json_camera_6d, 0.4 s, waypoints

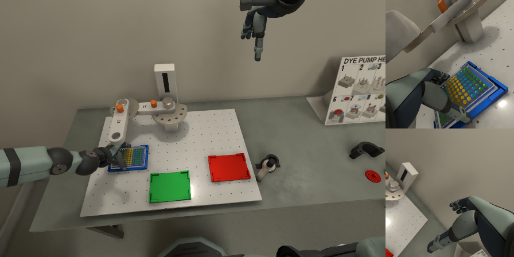R 140 -199 431, 0 60 80, -11 -79 60, 81, tips 13 -10 103, 18 89 104, 3 89 105, -11 90 102. L -260 110 706, 23 54 81, 9 82 -57, 81, tips 13 10 103, 18 -89 104, 3 -90 105, -11 -90 102. Base. Head -6 53. Camera 652, 0 -60 -80
{"right": {"position": [0.140, -0.199, 0.431], "rotation": [-0.994, 0.084, -0.063, -0.105, -0.794, 0.599], "gripper": 0.081, "thumb": [0.013, -0.010, 0.103], "index": [0.018, 0.089, 0.104], "middle": [0.003, 0.089, 0.105], "ring": [-0.011, 0.090, 0.102]}, "left": {"position": [-0.260, 0.110, 0.706], "rotation": [0.969, -0.204, -0.137, 0.092, 0.818, -0.567], "gripper": 0.081, "thumb": [0.013, 0.010, 0.103], "index": [0.018, -0.089, 0.104], "middle": [0.003, -0.090, 0.105], "ring": [-0.011, -0.090, 0.102]}, "base": [0.000, 0.000, 0.000], "head": [-0.105, 0.924]}

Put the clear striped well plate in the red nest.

{"right": {"position": [0.140, -0.199, 0.431], "rotation": [-0.994, 0.084, -0.063, -0.105, -0.795, 0.598], "gripper": 0.081, "thumb": [0.013, -0.010, 0.103], "index": [0.018, 0.089, 0.104], "middle": [0.003, 0.089, 0.105], "ring": [-0.011, 0.090, 0.102]}, "left": {"position": [-0.259, 0.109, 0.706], "rotation": [0.969, -0.205, -0.137, 0.092, 0.819, -0.567], "gripper": 0.064, "thumb": [0.013, 0.004, 0.105], "index": [0.018, -0.084, 0.105], "middle": [0.003, -0.082, 0.105], "ring": [-0.010, -0.082, 0.102]}, "base": [0.000, 0.000, 0.000], "head": [-0.106, 0.924]}
